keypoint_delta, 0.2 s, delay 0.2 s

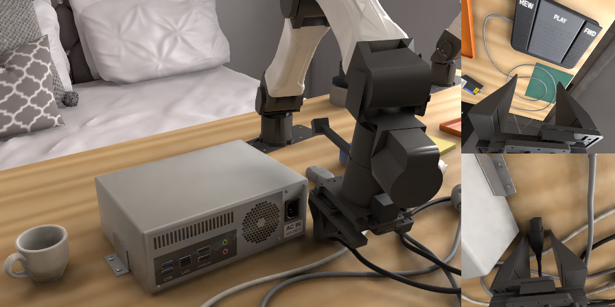R 132 395 618, -9 98 15, 90 2 44, 41. L 758 283 1068, -4 100 -3, 77 5 63, 75. Camera 408, -1 41 91, 100 2 0

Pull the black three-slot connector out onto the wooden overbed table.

R500498500504501503496501499 L500500500
